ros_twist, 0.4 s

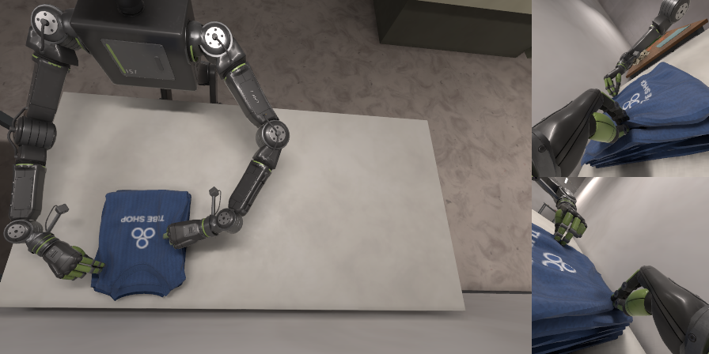R 686 -111 878, 35 57 -74, 38 64 67, 0, tips 15 41 125, 24 47 125, 7 48 126, -10 43 56, -22 42 51. L 579 100 882, 13 -49 -86, -22 84 -50, 1, tips 15 -36 125, 24 -52 126, 7 -51 127, -10 -43 56, -22 -42 51. Base. Camera 644 323 1740, -31 9 -95, -3 99 10

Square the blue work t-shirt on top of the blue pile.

right_twist: {linear: {x: 0.000, y: -0.008, z: 0.008}, angular: {x: 0.00, y: 0.00, z: 0.00}}
right_gripper: {position: 0.000}
right_thumb: {thumb_x: 0.000, thumb_y: 0.000, thumb_z: 0.000}
right_index: {index_x: 0.000, index_y: 0.000, index_z: 0.000}
right_middle: {middle_x: 0.000, middle_y: 0.000, middle_z: 0.000}
right_ring: {ring_x: 0.000, ring_y: 0.000, ring_z: 0.000}
right_little: {little_x: 0.000, little_y: 0.000, little_z: 0.000}
left_twist: {linear: {x: -0.001, y: 0.013, z: 0.010}, angular: {x: -0.09, y: -0.03, z: 0.00}}
left_gripper: {position: 0.000}
left_thumb: {thumb_x: 0.000, thumb_y: 0.000, thumb_z: 0.000}
left_index: {index_x: 0.000, index_y: 0.000, index_z: 0.000}
left_middle: {middle_x: 0.000, middle_y: 0.000, middle_z: 0.000}
left_ring: {ring_x: 0.000, ring_y: 0.000, ring_z: 0.000}
left_little: {little_x: 0.000, little_y: 0.000, little_z: 0.000}
cmd_vel: {linear: {x: 0.000, y: 0.000}, angular: {z: 0.000}}
